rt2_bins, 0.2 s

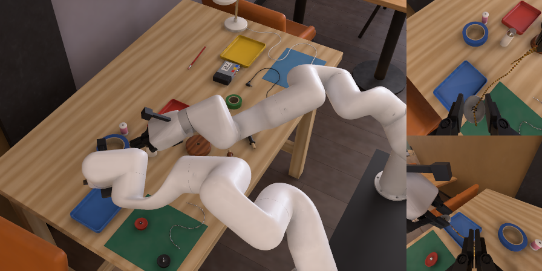R 744 154 211, 69 58 -42, 64 -77 0, 2. L 757 286 166, 34 -36 -87, -73 -69 0, 35. Camera 67 840 1293, 37 -56 -74, -85 -53 -2

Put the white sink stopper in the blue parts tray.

0 130 145 107 133 122 128 255 137 145 107 128 128 100 162
